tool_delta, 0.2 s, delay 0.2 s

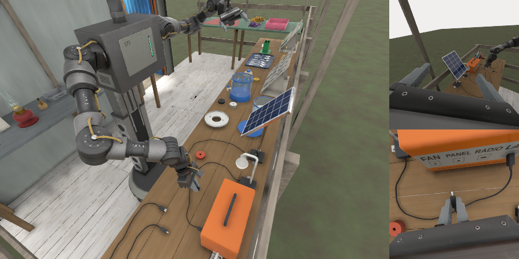R -26 763 431, 33 94 -11, -33 0 -94, 12. L 214 265 1120, 21 19 -96, -94 32 -14, 110. Camera 1635, -3 68 73, 100 4 0

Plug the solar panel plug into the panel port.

R533523531494500513488 L500500500
